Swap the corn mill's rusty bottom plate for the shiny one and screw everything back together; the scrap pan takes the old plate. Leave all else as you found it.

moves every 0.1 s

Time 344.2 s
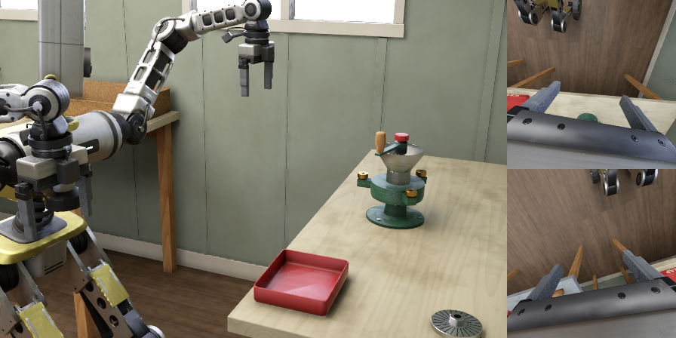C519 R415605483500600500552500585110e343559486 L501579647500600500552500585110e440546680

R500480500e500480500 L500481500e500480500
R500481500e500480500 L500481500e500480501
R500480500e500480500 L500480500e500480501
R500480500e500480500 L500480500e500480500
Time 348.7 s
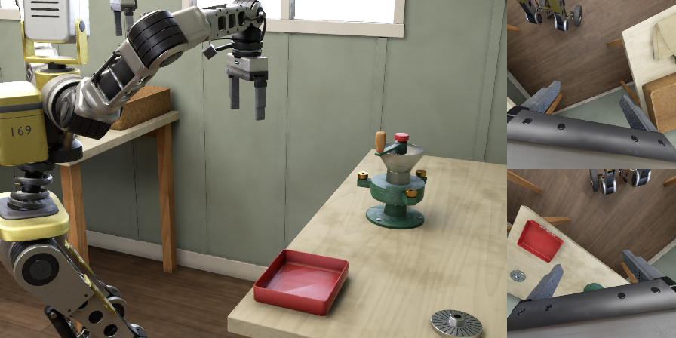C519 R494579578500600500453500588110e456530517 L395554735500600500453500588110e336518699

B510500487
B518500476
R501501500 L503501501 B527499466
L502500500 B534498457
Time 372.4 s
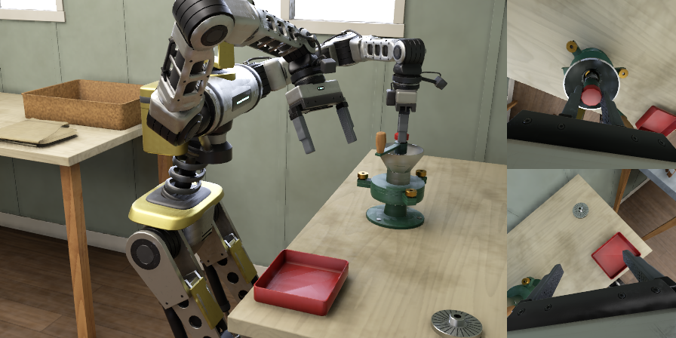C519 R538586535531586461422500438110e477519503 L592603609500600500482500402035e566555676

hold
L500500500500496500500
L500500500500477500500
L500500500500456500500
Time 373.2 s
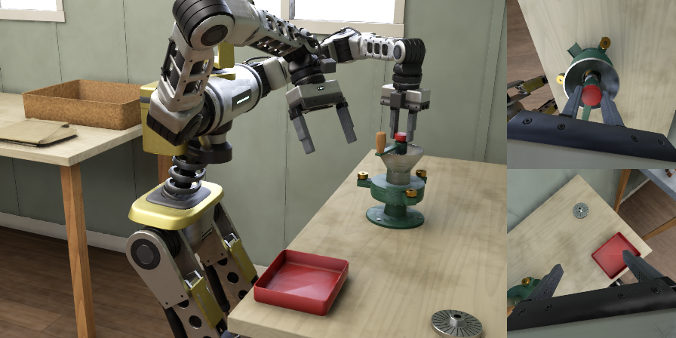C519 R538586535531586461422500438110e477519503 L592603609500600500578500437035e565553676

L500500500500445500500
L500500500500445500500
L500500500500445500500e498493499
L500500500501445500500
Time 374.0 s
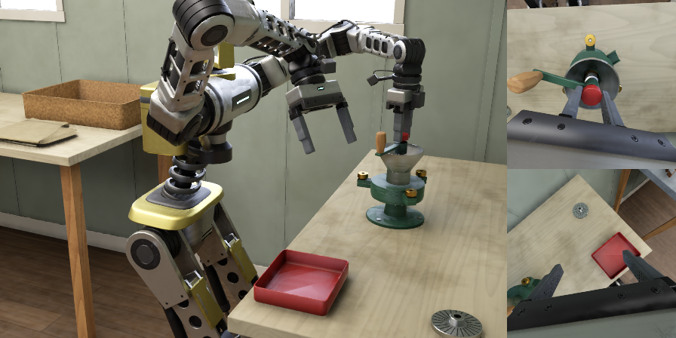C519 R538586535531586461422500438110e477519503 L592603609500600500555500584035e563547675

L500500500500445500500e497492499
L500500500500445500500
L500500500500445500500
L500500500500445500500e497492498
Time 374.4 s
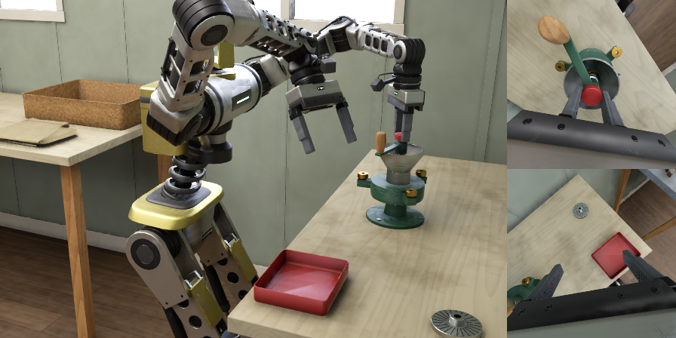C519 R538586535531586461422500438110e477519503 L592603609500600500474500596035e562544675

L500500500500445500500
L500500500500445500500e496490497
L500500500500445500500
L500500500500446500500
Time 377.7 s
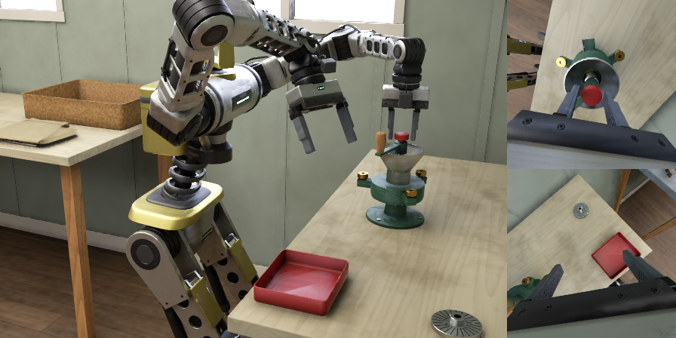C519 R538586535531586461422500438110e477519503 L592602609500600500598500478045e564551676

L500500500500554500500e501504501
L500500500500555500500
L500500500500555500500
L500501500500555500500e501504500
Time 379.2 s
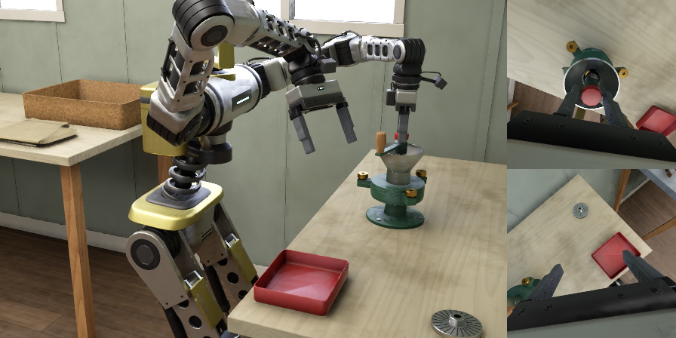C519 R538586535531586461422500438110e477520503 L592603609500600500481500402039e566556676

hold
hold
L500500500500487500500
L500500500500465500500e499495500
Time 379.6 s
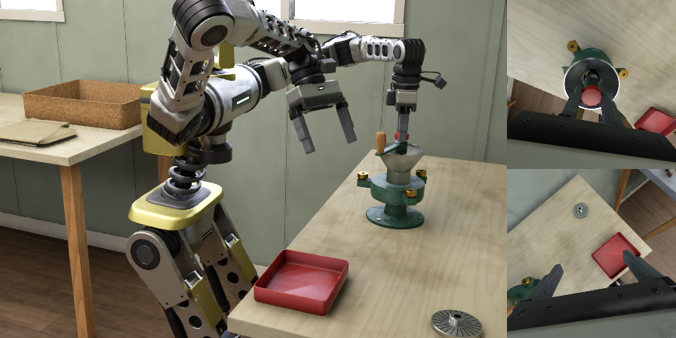C519 R538586535531586461422500438110e477520503 L592603609500600500489500401035e566556676

L500500500500450500500
L500500500500446500500
L500500500500445500500e498493499
L500500500500445500500
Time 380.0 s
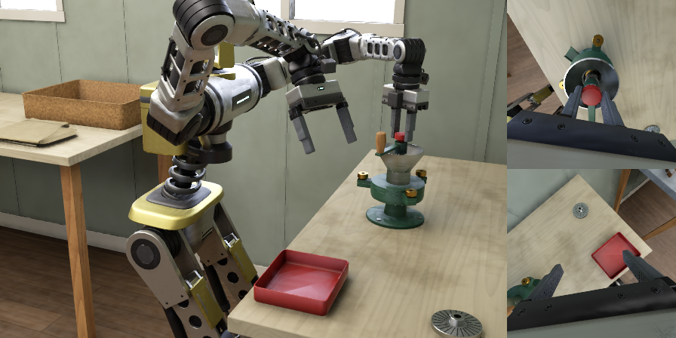C519 R538586535531586461422500438110e477519503 L592603609500600500563500423035e565553676

L500500500500445500500
L500500500500445500500e498493500
L500500500500446500500
L500500500500446500500
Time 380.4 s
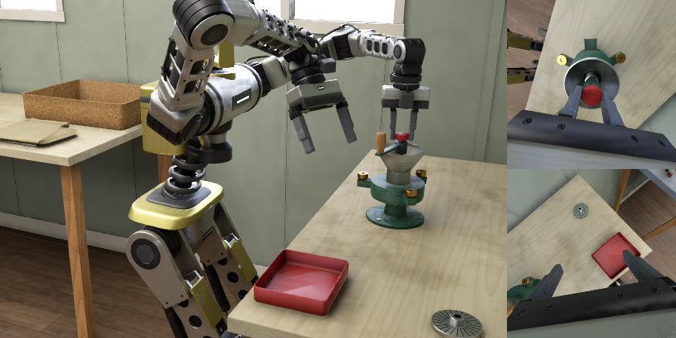C519 R538586535532586461422500438110e477519503 L592603609500600500600500495035e564550676

L500500500500445500500e497493499
L500500500500445500500
L500500500500445500500
L500500500500445500500e498492498
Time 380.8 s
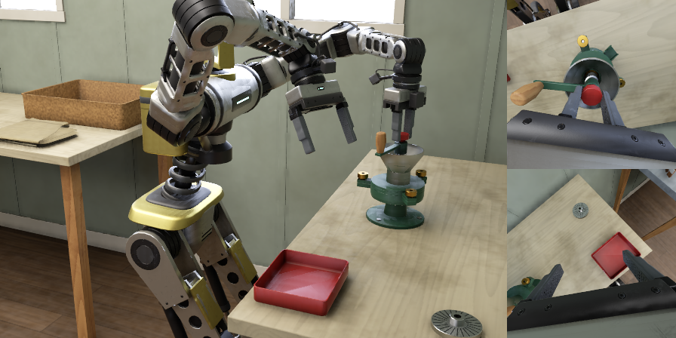C519 R538586535531586461422500438110e477520503 L592602609500600500570500571035e563548675

L500500500500445500500
L500500500500445500500
L499500500500445500500e497492498
L499500500500445500500
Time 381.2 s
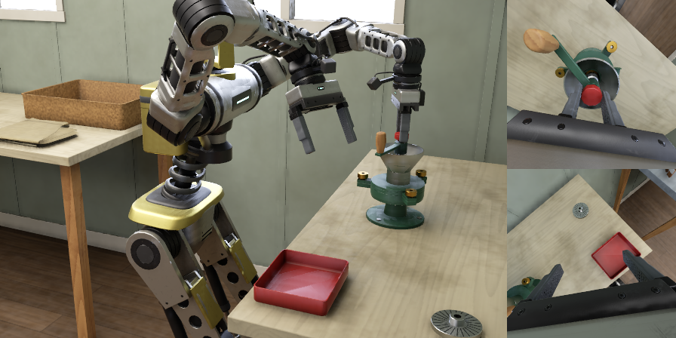C519 R538586535531586461422500438110e477519503 L592602609500600500494500600035e562544675

L499500500500446500500
L499500500500446500500e496490497
L500500500500445500500
L500500500500445500500
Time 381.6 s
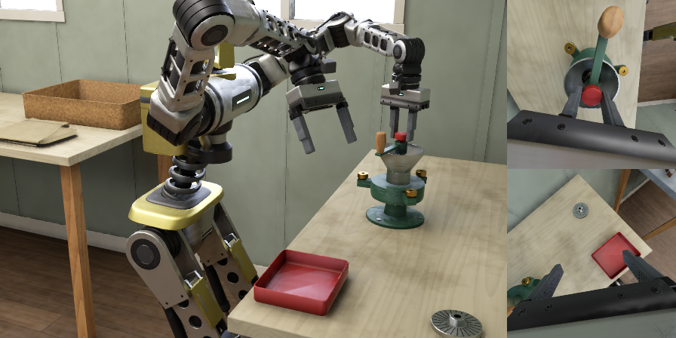C519 R538586535531586461422500438110e477519503 L592602609500600500429500571035e560541674

L500500500500445500500e496490496
L500500499500445500500
L500500499500458500500
L500500500500480500500
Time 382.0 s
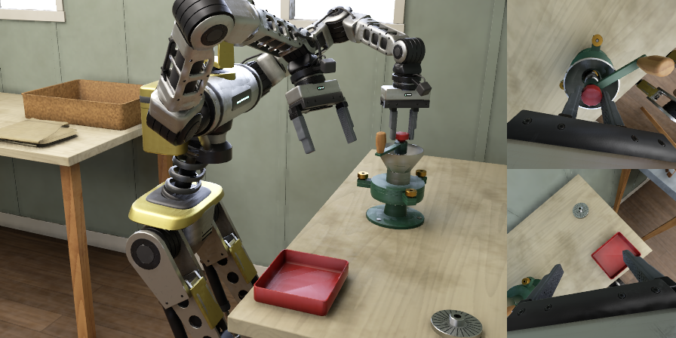C519 R538586535532586461422500438110e477519503 L592602609500600500400500492035e559537673

hold
hold
L500500499500500500510
hold
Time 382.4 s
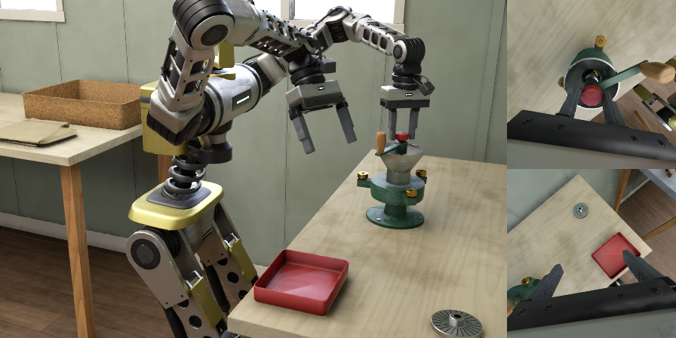C519 R538586535531586461422500438110e477519503 L592602609500600500401500487045e559537672

L500500500500504500500
L500500500500524500500e501502501
L500500500500544500500
L500500500500553500500
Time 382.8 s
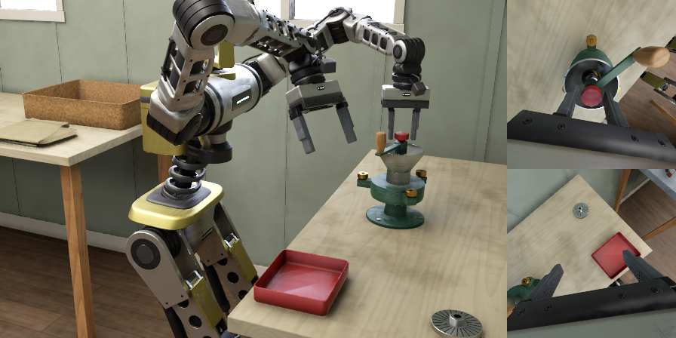C519 R538586535531586461422500438110e477519503 L592602609500600500401500512045e560538673

L500500501500554501500e504509503
L500500501500554500500
L500500500500555500500
L500500500500555500500e503507501
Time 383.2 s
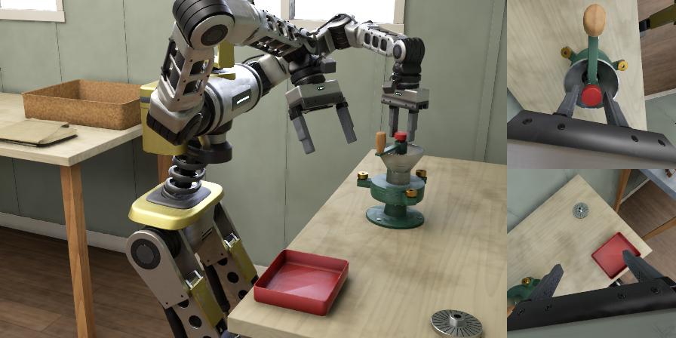C519 R538586535531586461422500438110e477519503 L592602609500600500451500587045e561543675

L500500500500555500500
L500500500500555500500
L500500500500554500500e503507500
L500500500500554500500
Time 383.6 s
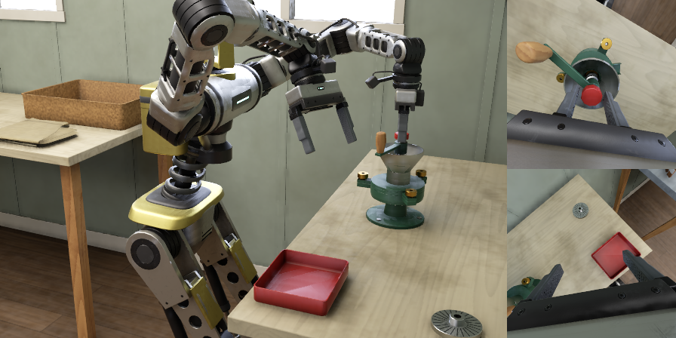C519 R538586535531586461422500438110e477519503 L592602609500600500532500595045e563546675

L500500500501555500500
L500501500500555500500e502505500
L500500500500555500500
L500500500500555500500
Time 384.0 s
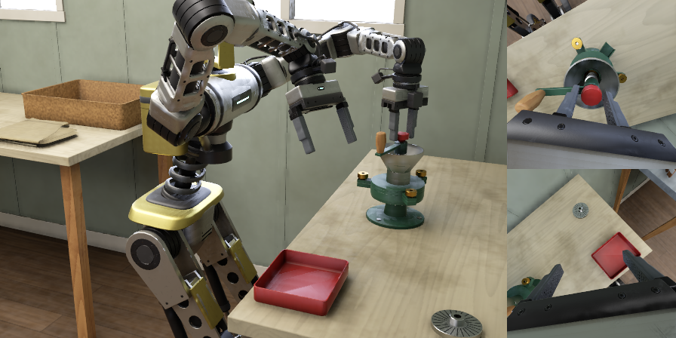C519 R538586535531586461422500438110e477520503 L592602609500600500592500540045e564549676

L500500500500554500500e502505500
L500500500500554500500
L500500500500555500500
L500500500500555500500e501504501
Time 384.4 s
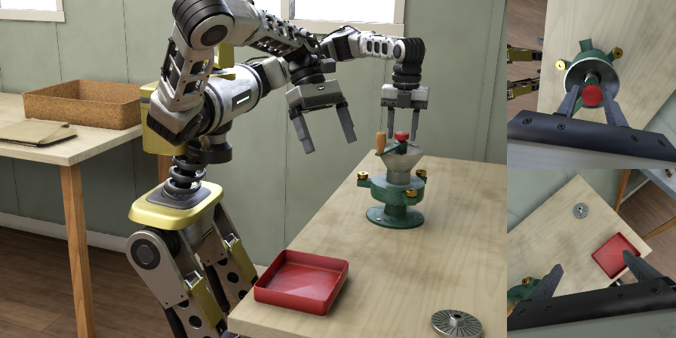C519 R538586535532586461422500438110e477519503 L592602609500600500591500458045e565552676

L500500500500555500500
L500500500500555500500
L500501500500554500500e501504500
L500500500500554500500
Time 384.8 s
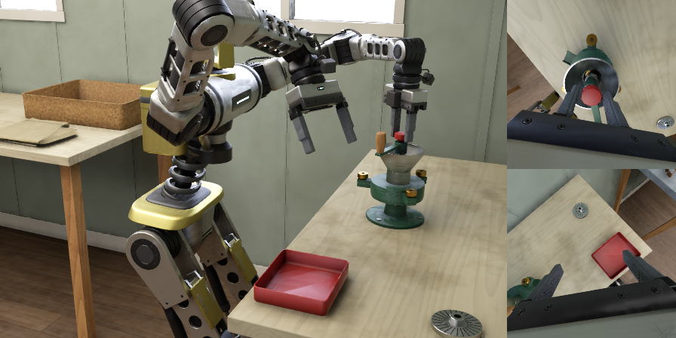C519 R538586535531586461422500438110e477520503 L592602609500600500530500405045e565554676

L500499500500551500500
L500500500500532500500
hold
hold
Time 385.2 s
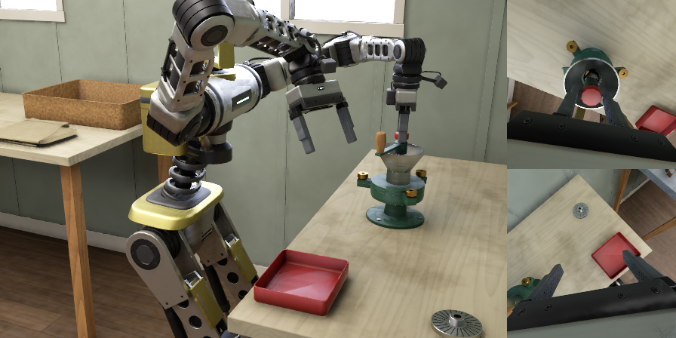C519 R538586535531586461422500438110e477520503 L592602609500600500481500402045e566556676

L500500500500500500477
hold
hold
hold
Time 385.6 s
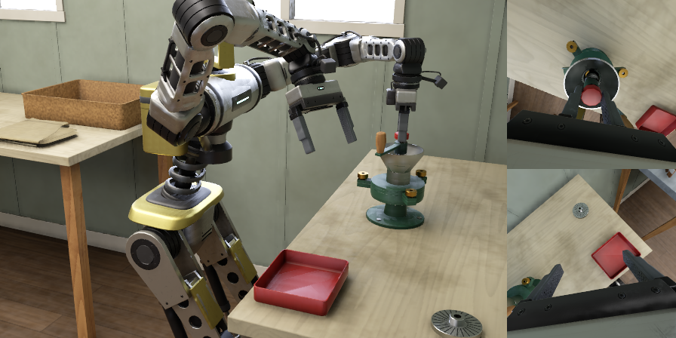C519 R538586535531586461422500438110e477520503 L592602609500600500481500402035e566556676

L500500500500496500500
L500500500500477500500e499495500
L500500500500456500500
L500500500500447499500
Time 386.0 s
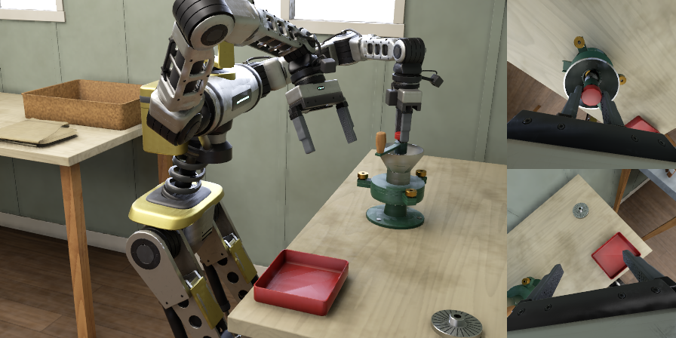C519 R538586535531586461422500438110e477519503 L592602609500600500506500400035e565554676

L500500500500445500500e498494500
L500500500500445500500
L500500500500445500500
L500500500500445500500e498493499
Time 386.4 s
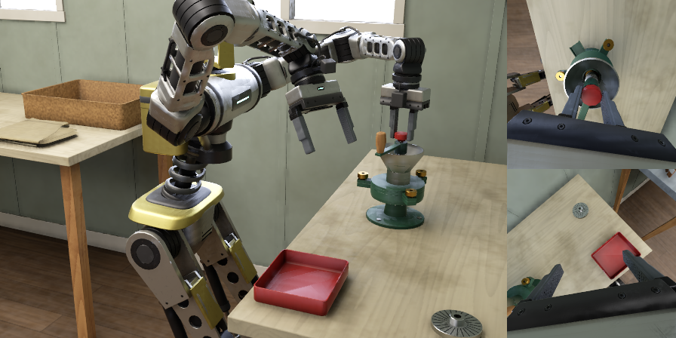C519 R538586535531586461422500438110e477519503 L592602609500600500584500446035e565553676

L500500500500445500500
L500500500500445500500
L500500500500446500500e498493499
L500500500500446500500
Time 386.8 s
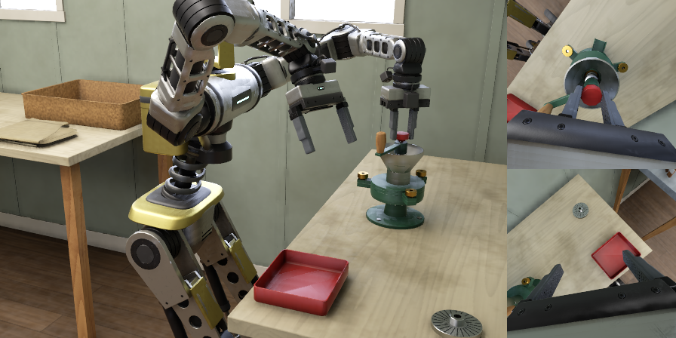C519 R538586535531586461422500438110e477519503 L592602609500600500597500526035e564549676

L500500500500445500500
L500500500500445500500e497492499
L500500500500445500500
L500500500500445500500
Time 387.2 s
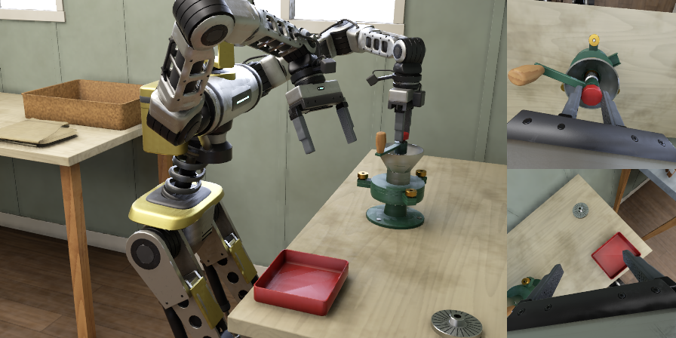C519 R538586535531586461422500438110e477519503 L592602609500600500554500584035e563547675

L500500500500445500500e497492498
L500500500500445500500
L500500500500445500500
L500500500500446500500e497491497
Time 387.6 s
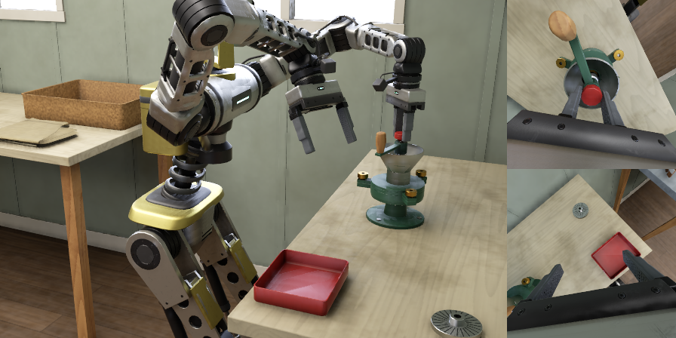C519 R538586535531586461422500438110e477519503 L592602609500600500463500593035e562544675

L500500500500446500500
L500500500500445500500
L500500500500445500500e496490496
L500500500500445500500
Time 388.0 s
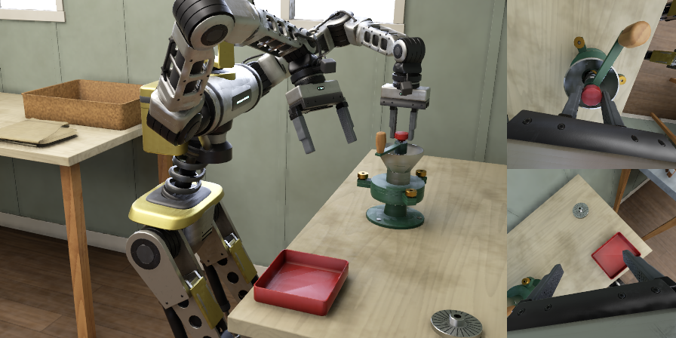C519 R538586535531586461422500438110e477519503 L592602609500600500407500536035e560539674

L500500500500449500500
L500500500500468500500
hold
hold
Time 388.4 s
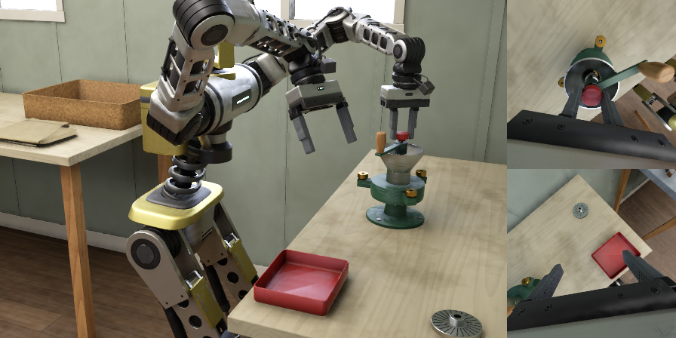C519 R538586535531586461422500438110e477519503 L592602609500600500401500487035e559537673

hold
L500500500500500500510
hold
hold
hold
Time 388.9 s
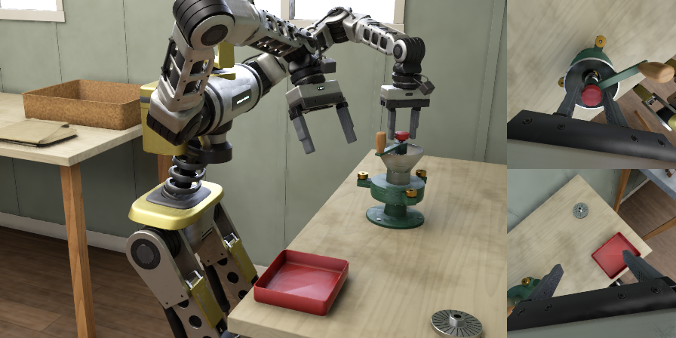C519 R538586535531586461422500438110e477519503 L592602609500600500401500487045e559537673

L500500500500512500500e500499499
L500500500500533500500
L500500500500548500500
L500500500500552500500e504509502
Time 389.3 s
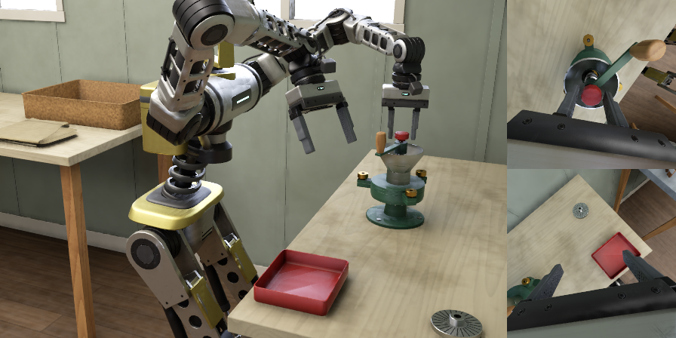C519 R538586535531586461422500438110e477519503 L592602609500600500405500530045e560539674

L500500500500553500500
L500500500500553500500
L500500500500553500500e503506501
L500500500500553500500
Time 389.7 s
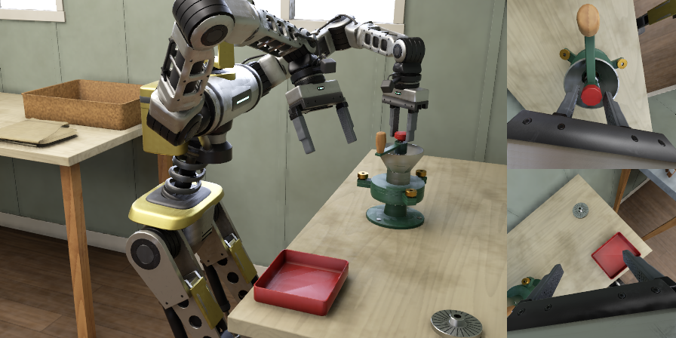C519 R538586535531586461422500438110e477519503 L592602609500600500456500590045e561543675

L500500499500553500500
L500501500501552500500e503507500
L500500500501552500500
L500500500500553500500
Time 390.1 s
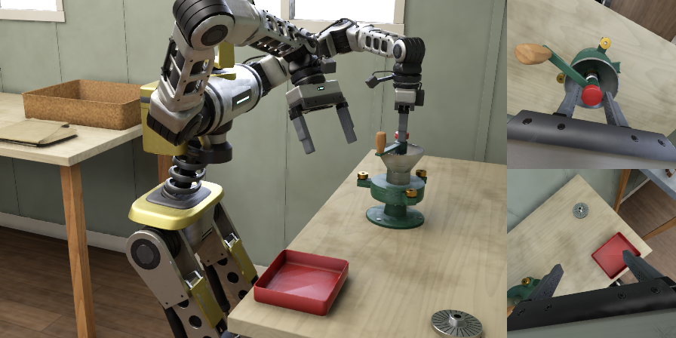C519 R538586535531586461422500438110e477519503 L592602609500600500534499594045e563546675

L500500500500553500500e502505501
L500500500500553500500
L500500500500553500500
L500501500500552500500e502505500
